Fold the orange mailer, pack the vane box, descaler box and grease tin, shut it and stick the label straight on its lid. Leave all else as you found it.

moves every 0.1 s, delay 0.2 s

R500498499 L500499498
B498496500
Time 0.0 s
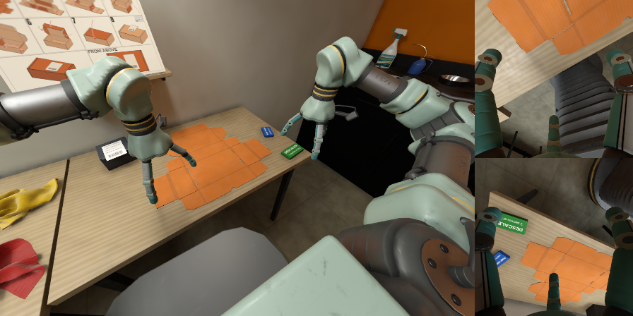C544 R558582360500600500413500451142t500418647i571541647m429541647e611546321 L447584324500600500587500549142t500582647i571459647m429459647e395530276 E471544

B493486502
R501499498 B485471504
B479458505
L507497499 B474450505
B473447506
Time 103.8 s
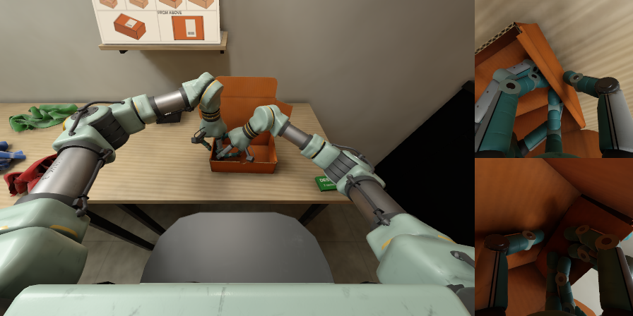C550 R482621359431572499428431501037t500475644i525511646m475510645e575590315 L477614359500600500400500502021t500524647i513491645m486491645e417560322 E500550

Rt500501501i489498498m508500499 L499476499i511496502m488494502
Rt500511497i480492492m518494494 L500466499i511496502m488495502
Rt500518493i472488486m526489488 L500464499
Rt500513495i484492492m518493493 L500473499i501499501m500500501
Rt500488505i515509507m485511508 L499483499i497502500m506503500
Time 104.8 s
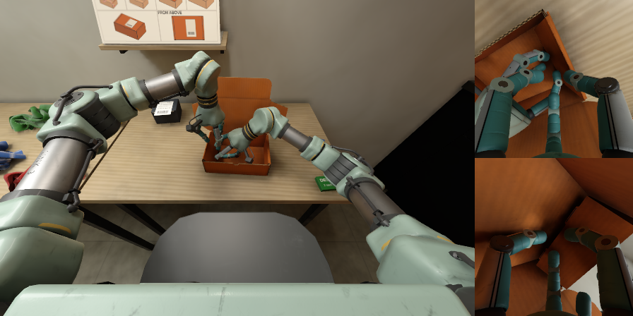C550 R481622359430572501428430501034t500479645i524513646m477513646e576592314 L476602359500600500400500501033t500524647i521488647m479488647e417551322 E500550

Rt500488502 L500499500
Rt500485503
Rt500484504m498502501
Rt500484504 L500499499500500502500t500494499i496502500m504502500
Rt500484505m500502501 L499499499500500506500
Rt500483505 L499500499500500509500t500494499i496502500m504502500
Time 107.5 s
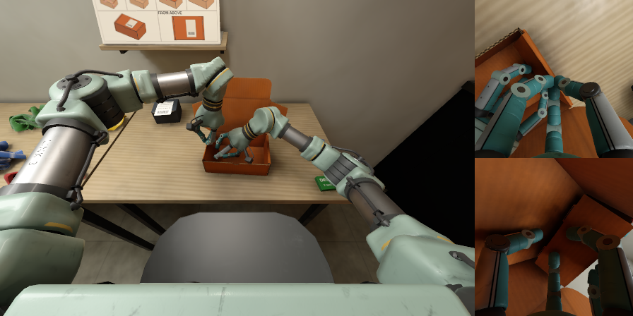C550 R481621359429571501429429501038t500474646i524514647m476514646e576592314 L469603359476597502403476506000t500507647i506496648m493496648e422544324 E500550

R500497497499504499500t500478503 L500506500
R499496497499504499500 L500507499m505503497
R497498498t500483502 L500507499t500496497
R495500498t500486502m499502501 L499508499m505502497
R493501499t500490502 L499508499
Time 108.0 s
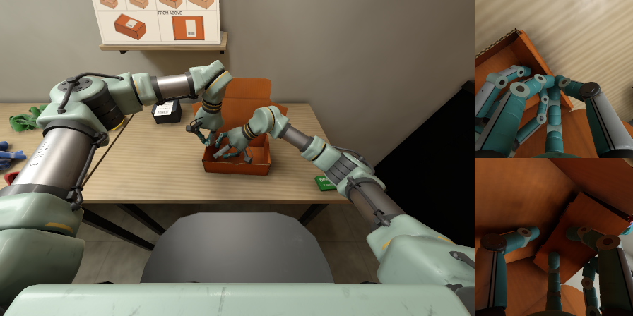C550 R480619359430571504429430503044t500466647i524514646m476514646e576591314 L469604359476597502403476506000t500508648i507498647m494498647e422545324 E500550

R491502499t500493502 Li494501498m505501498
R490502499t500495501i500501500 L498509500
R490505499t500498501m499501501 Lt500495498i494500498
R492508499t500499501 Lm504500498
R494512499t500501501
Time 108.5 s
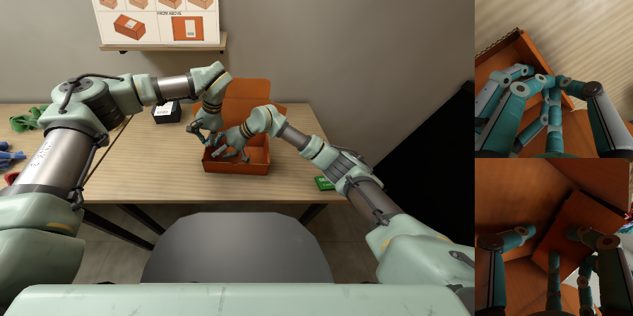C550 R478618359431572505428430504045t500463648i524513646m476514646e574591316 L469605359476597502403476506000t500509647i506499646m494499646e422545324 E500550

R496515499t500501501m499502501
R497515499t500500501 Li495500498
Rt500497501m499502500 Lt500496497
R497511499 L496508500
Lt500496498
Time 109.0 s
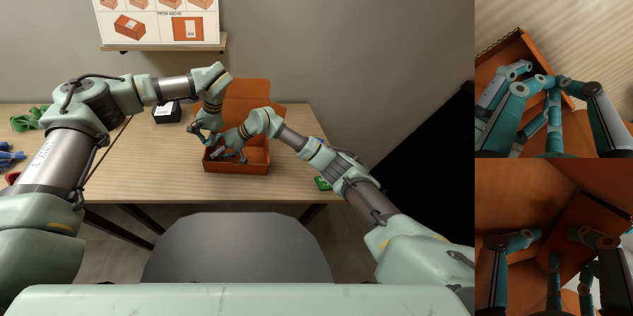C550 R477621359431572504428431505039t500473647i524514646m476514647e572592316 L469605360476597502403476506000t500509647i506498646m493498646e422546324 E500550

Rt500493502 Li495500499
Rt500492503 Lm504500499
Rt500491503m498501501 Lt500496498
Rt500490503 L496505500t500497498
R497508499 L496499499
R498508499t500489503 L496495499e500499500
L496492499500501500500i495500498e499500500
Rt500488503 L496492499e499500500
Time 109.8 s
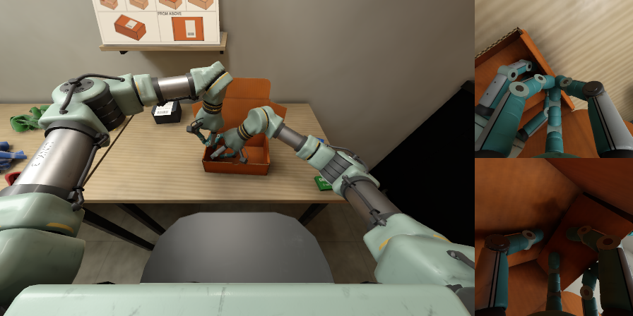C550 R477621359432573503427432506038t500475645i524514646m475514646e572591316 L469605359476597502403476506000t500509646i506497646m493497646e422545324 E500550

L497494499t500497499e499500500
Rt500487504 L497500499500500500500e500500500
Rt500487504 L498505500e500504500
Rt500486504m499502501 L498508500
R497508499 L499509500
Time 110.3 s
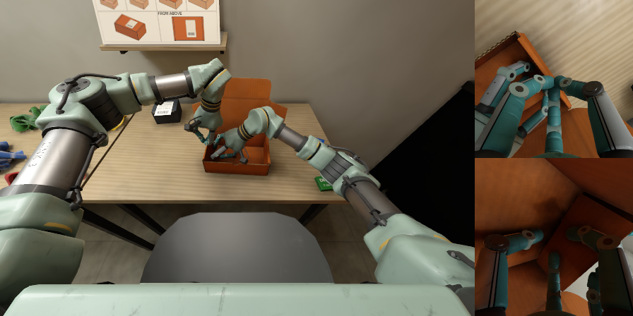C550 R478621359432573503427432505038t500475645i524514646m475514646e573591315 L468603359476597502403476507000t500508646i506496647m493496647e421545324 E500550

R496509499t500485504 L499510500t500497499
L499512500
R496509499t500485504 L498514500
Lt500496498
Rt500484504 Li495499499
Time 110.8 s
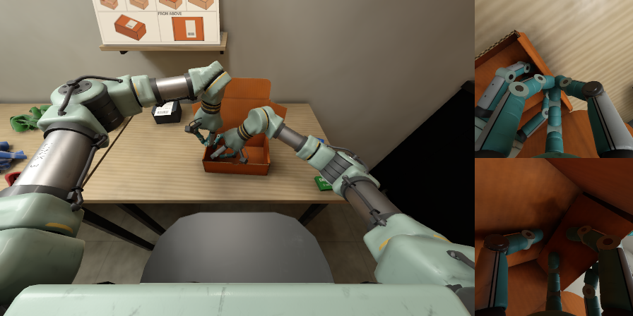C550 R477621359432573503427432505039t500474645i524514646m475514647e572591316 L468605360476597502403476506000t500509647i506498645m493498646e421547324 E500550

Lt500496498
hold
Li495498499
Rt500483504
Rm500502500
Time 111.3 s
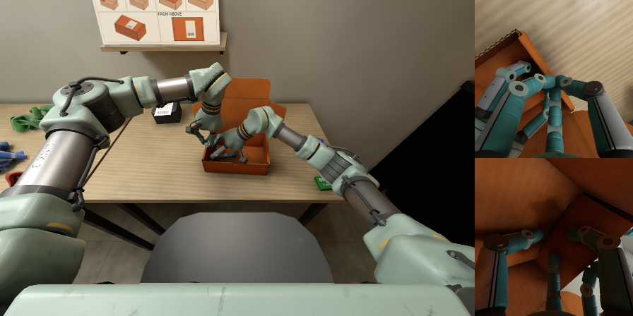C550 R477621359432573503427431505039t500474645i524514646m475514647e572591316 L469606360476597502403476506000t500509647i507498645m493499645e421547325 E500550

R496509499t500474503i507504500m493507500 Lm503499499
R495508499t500472503m491508500
R494508499t500471503m490508500 L495511500
R494508499t500471503i505504501m490509501 Li496498499
R493508499t500471503i505505501m491510501 L495511500t500497498
R493508499t500471503i506506502m491511502
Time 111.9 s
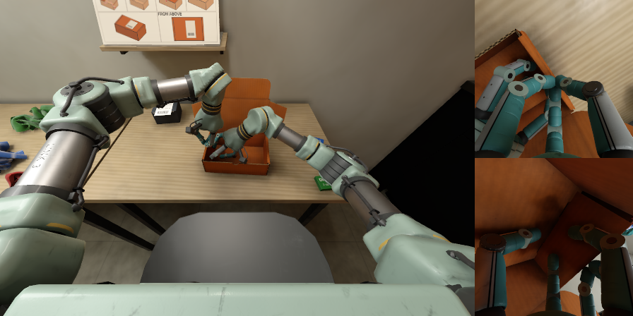C550 R476621359431572504428431504045t500471645i528514645m472514645e572592316 L469606360476597502403476506000t500509647i506498645m493498645e421547325 E500550

R492509499t500471503i507508502 Lm503499500
R492509499t500470503i507509502m491513503
R491509499i508511502m490514503 L495512500
Rt500470503i508512503 L495513500
R491510499t500470503i509513503m490516504 L495515499
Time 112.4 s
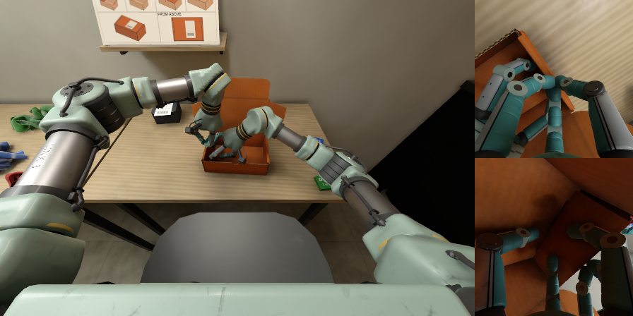C550 R476620360431572505428430505048t500468645i529513645m470514644e571592316 L468606360476597503403476506000t500509646i507498645m494498645e420547325 E500550

R492510499t500470503i508513503m490516504 L495516499
Rt500470503i509514503m490516504 L495517499
Ri509515503m490517504 L495519499m502497501
Rt500469502i509516503m490518503 L495520499m502497501
Ri509517503m490519503 L494522499i497497501
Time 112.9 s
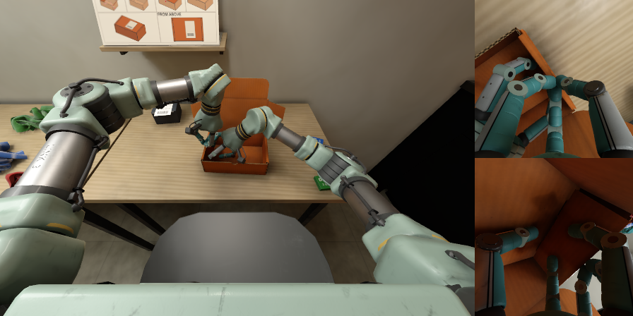C550 R475620360430571505429430505050t500467645i530513645m469514645e570592317 L468606360476597503403476506000t500510646i506499644m494500644e420548325 E500550

Ri510518503m489520503 L494522499t500496498m502496501
Ri510519503 Lt500496498
Ri510520503m489521503 Lt500496498
Ri510521503m489522503 L493521500t500496498i497495502
Rt500468503i511522503m488522503
Ri511522502m488523502
Ri511522502 Lt500496498
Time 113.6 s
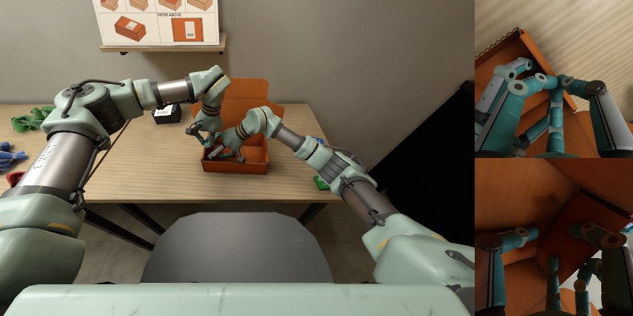C550 R475620360430572505429430505050t500468645i530514646m470515646e570592317 L468607361476597503403476506000t500511646i506501642m493502642e420548325 E500550

Rt500468502 Lt500489495i491498499m509498499
Ri510521501 Lt500477487i477506487m522506487
Rt500463501i515524500m486523500 L493517499t500467477i466513472m533513472
Rt500461501m485523500 L494512499t500467477m533513472
R492510498t500460500i516525499m484523499 L494507499t500471481i470512477m530511478
R493510498i514521499 L496501499t500474485i474510483m526509483
